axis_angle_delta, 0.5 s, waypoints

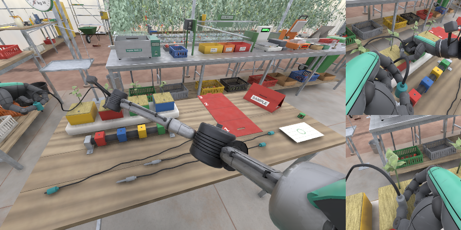R 698 121 991, 41 60 -69, 86 -51 6, 3, tips 18 34 107, 18 58 109, 6 45 63, -10 44 56, -22 42 51. L 564 283 1092, -36 -66 -66, -86 50 -3, 5, tips 17 -33 106, 18 -60 107, 6 -45 62, -11 -43 55, -22 -42 51. Base. Head -16 35. Camera 120 -25 1353, 74 -23 -64, -28 -96 2

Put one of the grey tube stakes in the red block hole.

right position: 0.0 0.1 0.8; rotation: -0.48 0.88 0.00 3.1; gripper: 0.8; thumb: 0.1 -0.4 0.0; index: 0.0 0.3 0.0; middle: 0.0 0.0 0.0; ring: 0.0 0.0 -0.1; little: 0.0 0.0 0.0
left position: 0.0 0.0 0.0; gripper: 0.0; thumb: 0.0 -0.4 -0.2; index: 0.1 0.7 -0.4; middle: 0.0 0.0 0.0; ring: 0.0 0.0 0.0; little: 0.1 0.1 0.0
base: 0.0 0.0 0.0
